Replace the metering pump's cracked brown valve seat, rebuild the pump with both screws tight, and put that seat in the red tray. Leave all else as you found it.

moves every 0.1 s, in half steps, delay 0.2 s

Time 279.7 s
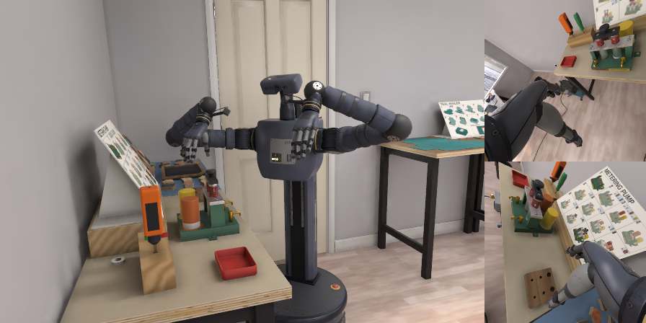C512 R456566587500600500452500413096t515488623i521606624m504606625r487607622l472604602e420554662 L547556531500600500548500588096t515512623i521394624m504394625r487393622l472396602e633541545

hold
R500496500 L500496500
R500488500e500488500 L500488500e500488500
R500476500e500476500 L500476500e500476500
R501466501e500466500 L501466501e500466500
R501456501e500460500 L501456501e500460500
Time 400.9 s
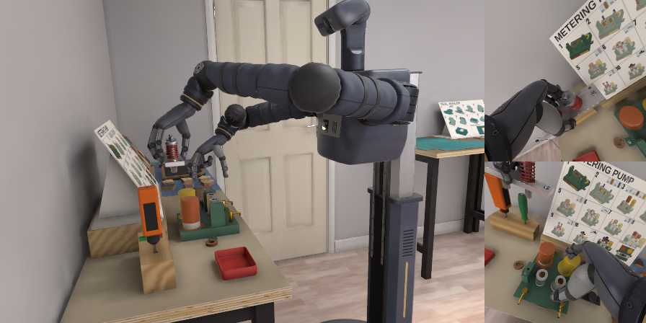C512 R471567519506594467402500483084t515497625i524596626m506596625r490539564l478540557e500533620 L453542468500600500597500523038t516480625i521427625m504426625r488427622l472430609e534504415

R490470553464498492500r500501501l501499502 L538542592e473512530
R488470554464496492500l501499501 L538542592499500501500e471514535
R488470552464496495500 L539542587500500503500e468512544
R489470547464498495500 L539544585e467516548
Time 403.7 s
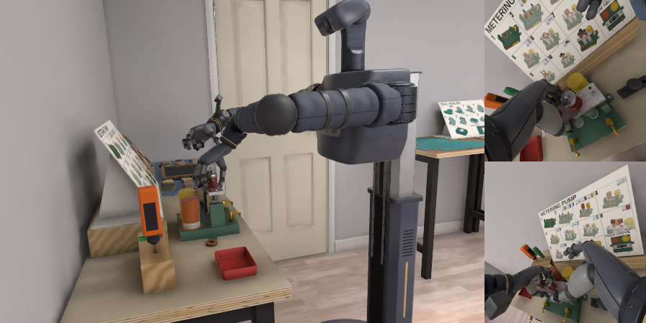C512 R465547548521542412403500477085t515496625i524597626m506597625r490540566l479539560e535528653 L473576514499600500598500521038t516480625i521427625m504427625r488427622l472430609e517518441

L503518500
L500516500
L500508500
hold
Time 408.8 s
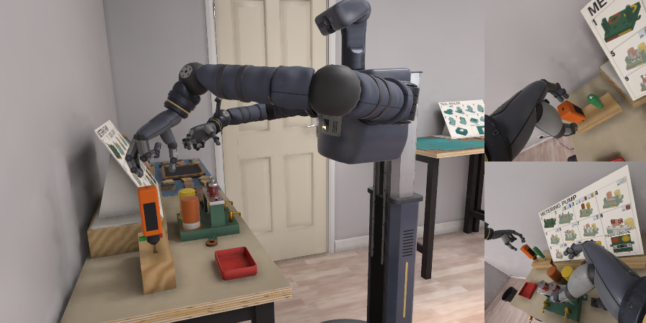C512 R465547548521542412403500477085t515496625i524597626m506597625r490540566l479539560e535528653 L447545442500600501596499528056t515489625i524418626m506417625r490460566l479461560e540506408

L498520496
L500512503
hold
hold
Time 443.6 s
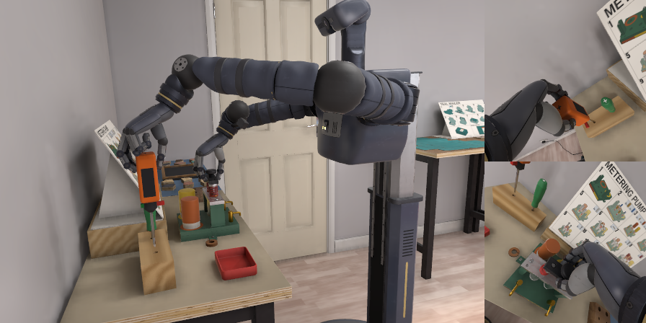C512 R473569514500600502405500470027t515525624i521566625m504566625r487564622l472561609e492532601 L445541436498600500597502526036t516479624i525428625m506428625r490457556l478458551e542505407

R501460501i500505500l500512500
R503452500t500498500m500503500r500504500
R502450504t500498500i500503500m500502500r500503500l501504500
R505450537t500490500i500511500m500510500r500510500l501511500
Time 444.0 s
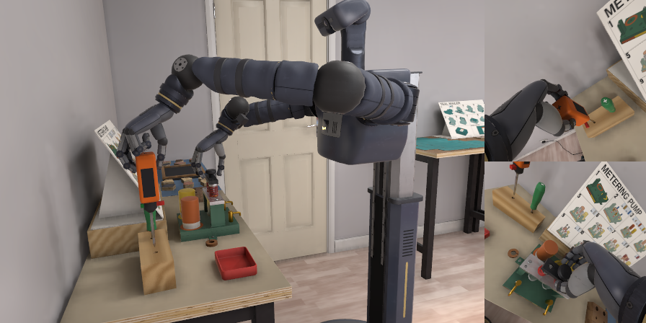C512 R473564514500600502405500470039t515519624i521573625m504574625r487574622l472575609e491530600 L445541436498600500597502526036t516479624i525428625m506428625r490457556l478458551e542505407

R510454572t500486500i500515500m500515500r500514500l500514499e517470567
R516476596l500510499 Le499492501
R518500605i500505500
R518518605l500501500
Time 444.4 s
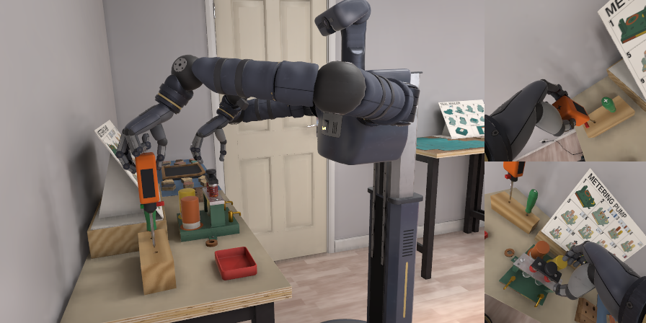C512 R474554521499600502405500470059t515510625i521584626m504584626r487584622l472587609e493525607 L444541436498600500597502526036t516479624i525428625m506428625r490457556l478458551e542505407

R514526594t500499500
R510516555
R504504517
hold
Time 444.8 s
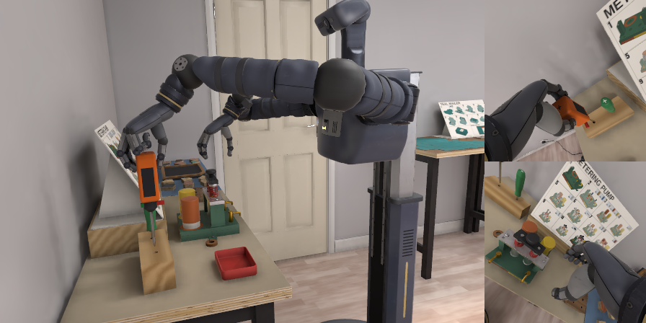C512 R477557544499600501405500470070t515505624i521589626m504590625r487590622l472591608e505525630 L445541437498600500597502525036t516479624i525428625m506428625r490457556l478458551e542504407

hold
Li497516496m500513496
hold
R502500504
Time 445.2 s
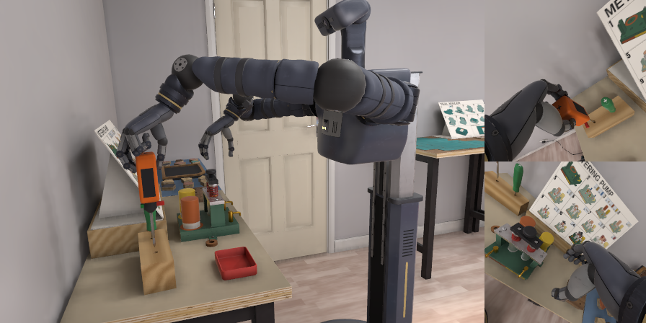C512 R478557546500600502405500470070t515504624i521589626m504590625r487590622l472591609e507525632 L444541436498600500597502526036t516479624i525428625m506428625r490457556l478458551e542504407

R500500503
hold
hold
hold
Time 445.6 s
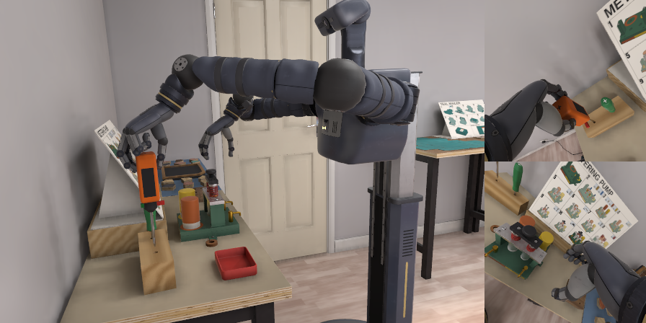C512 R478557546500600502405500470070t515504624i521589626m504590625r487590622l472591609e507525632 L445541436498600500597502526036t516479624i523428625m506428625r490457556l478458551e542504407

L500500500
L501504499
L501506499
L501508499
L500508500
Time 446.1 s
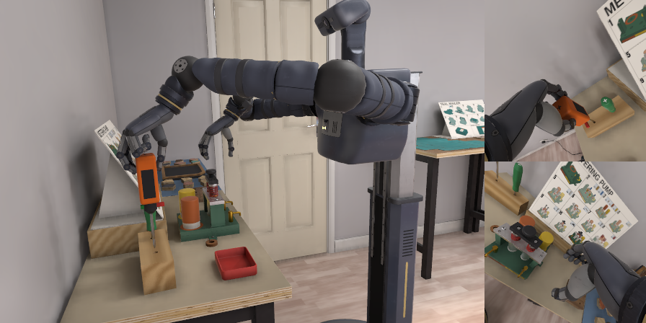C512 R478557546500600502405500470070t515504624i521589626m504590625r487590622l472591609e507525632 L445542436498600500597502525036t516479624i523428625m506428625r490457556l478458551e542504407

L501508501
L501508501
L500506500
L500502500t502470491i499516496
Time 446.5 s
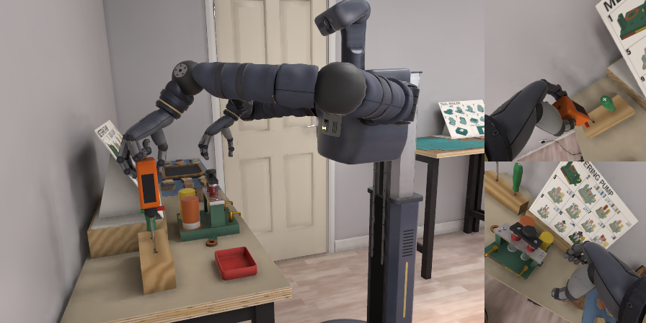C512 R478557546500600502405500470070t515504624i521589626m504590625r487590622l472591609e507525632 L444544436498600500597502526036t516479624i523428625m506428625r490457556l478458551e542505407

hold
hold
L503520500
L503544500
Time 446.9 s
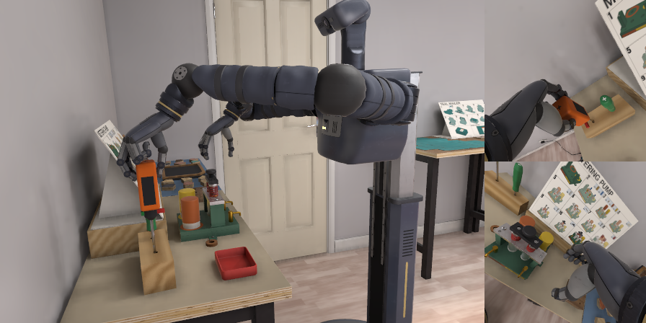C512 R478557546500600502405500470070t515504624i521589626m504590625r487590622l472591609e507525632 L444545436498600500597502526036t516479624i524428625m507428625r490457556l478458551e542506407

L503558500
L500556500
L500540500e501510499
L501516501
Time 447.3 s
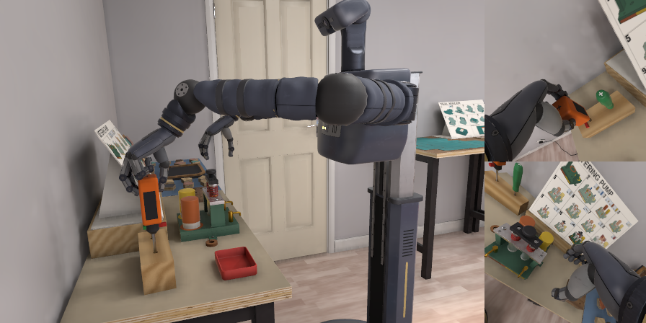C512 R478557546500600502405500470070t515504624i521589626m504590625r487590622l472591609e507525632 L445556436498600500597502525036t516479624i524428625m507428625r490457556l478458551e542510406

L501500501
hold
hold
Lt502477494i498512497m500510496
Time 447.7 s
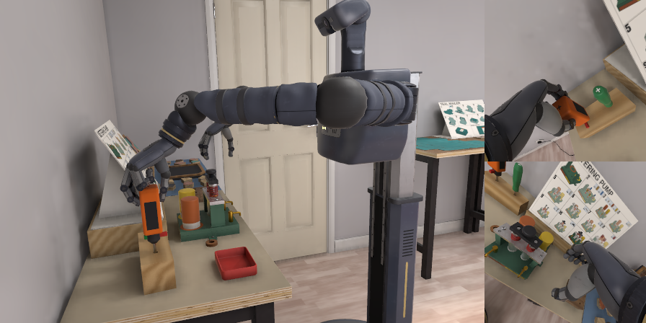C512 R478557546500600502405500470070t515504624i521589626m504590625r487590622l472591609e507526632 L444560436498600500597502526036t515479624i524428625m507428625r490457556l478458551e542511406

Lt501492499i499504499m500503499
Lt500501500i500499500m500499500
Lt500502500i500498500m500498500
Lt500503500i500497500m500497500
L501494501t500503500i500496500m500496500
L501476501t500508500i500492500m500492500r500502504l500501504
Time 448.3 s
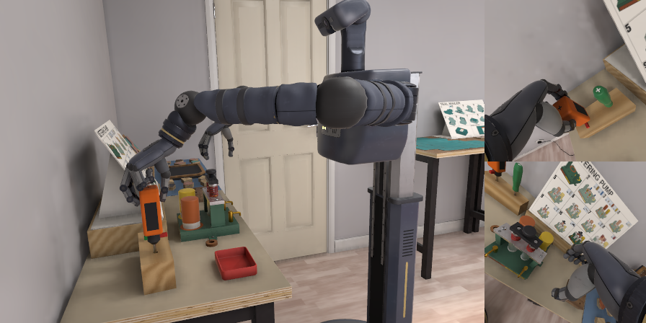C512 R478557546500600502405500470070t515504624i521589626m504590625r487590622l472591609e507526632 L444560436498600500597502526040t515482625i524426625m507426626r490457556l478458551e542511406

L500456500t500506500i500494500r500501503l500501503
L501446499t500503500i500497500m499496500r500502506l501502506
L503448500l500501503
L500468500l500500503
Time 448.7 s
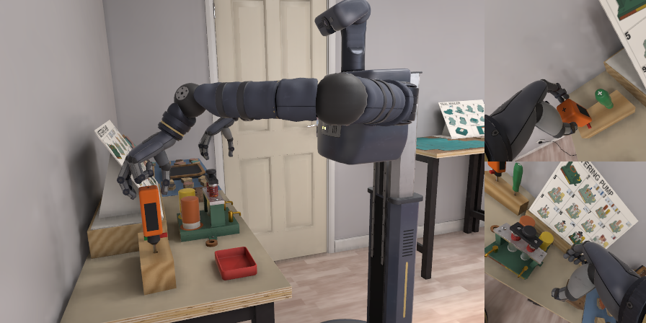C512 R478557546500600502405500470070t515504624i521589626m504590625r487590622l472591609e507526632 L444554436498600500597502525054t515488625i524419625m507419626r490458558l478459554e542509406

L500490500r500500502l500500502
Lr500500502
Lr500500502
Lr500500502l501500501
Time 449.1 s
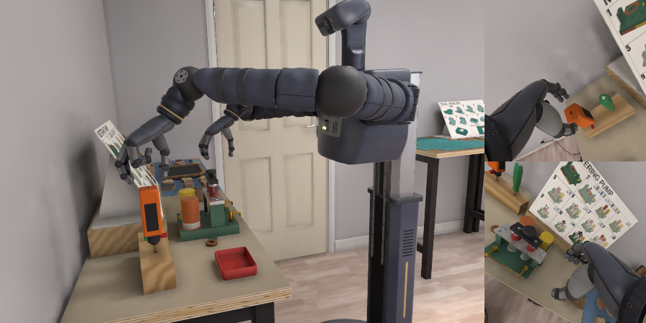C512 R478557546500600502405500470070t515504624i521589626m504590625r487590622l472591609e507526632 L445547436498600500597502526055t515489625i524418625m506418626r490460563l478460558e542507407

Lt500502500i499496501m500505498
Lt499510501i496488501m499519489
Lt500518500i494482500m499532472
Lt500520498i493482497m500531461
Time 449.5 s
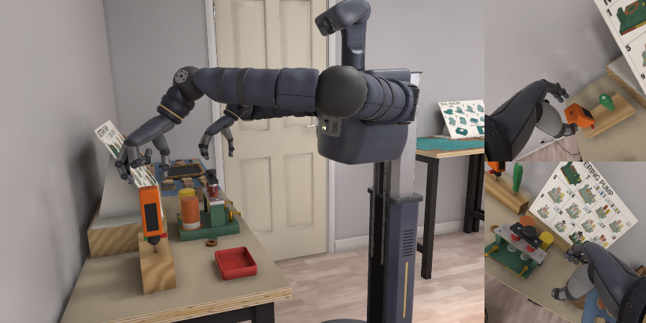C512 R478557546500600502405500470070t515504624i521589626m504590625r487590622l472591609e507526632 L445547436498600500597502526056t515490625i523415626m506422624r490460565l479461559e542507407

Lm501517464
hold
Lm501501491
Lm500500497
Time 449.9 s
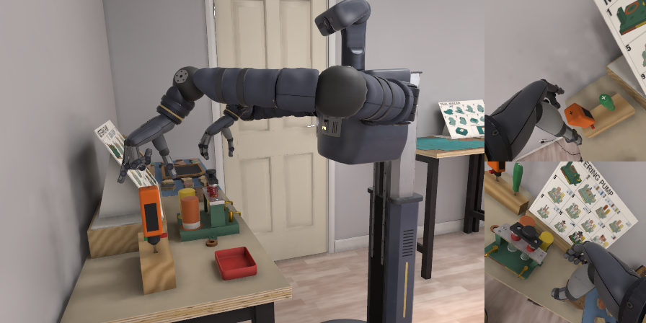C512 R478557546500600502405500470070t515504624i521589626m504590625r487590622l472591609e507526632 L445547436498600500597502526068t515511623i516398625m506456580r490460565l479461559e542507407

L503498503t500497501i499504500
L521492522t500489501i499512500
L542486541500502500500
L550496549500504500500t500489499i500506497e515490489
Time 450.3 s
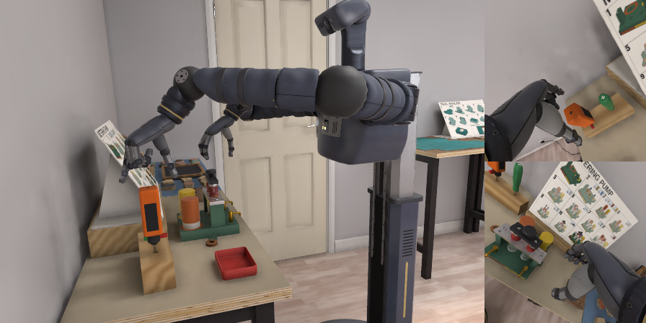C512 R478557546500600502405500470070t515504624i521589626m504590625r487590622l472591609e507526632 L445547437498600500597502526065t515510624i515402626m506456575r490460565l479461559e542507407

L550514549500504497500t500491495i500509487
L546530545500504497500t500489489i501511483
L542542541t501488484i502510486
L537552536501502499500t501490487i501502494
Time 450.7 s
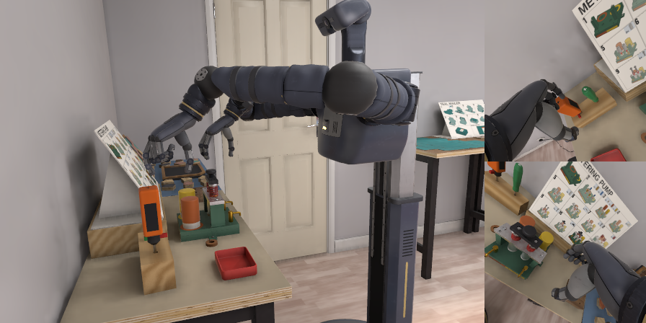C512 R478557546500600502405500470070t515504624i521589626m504590625r487590622l472591609e507526632 L456547447498600500597502523042t515494622i515418618m506456575r490460565l479461559e545505404

L534554534501504499500t500495493i500502499
L534554534t499501500
L534554534500502500500t500499499e500514500
Re500498500 L534556534
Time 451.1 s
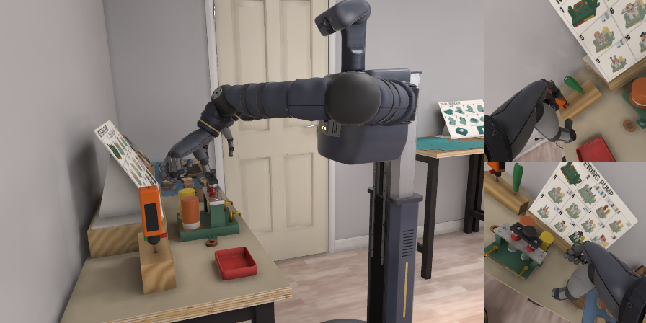C512 R478557546500600502405500470070t515504624i521589626m504590625r487590622l472591609e507526632 L464559455499600500598501521028t516483607i516424608m506456575r490460565l479461559e547510403

L533554532500504500500e496522502
L534556534
L535558532500502497500
L533556532500502497500
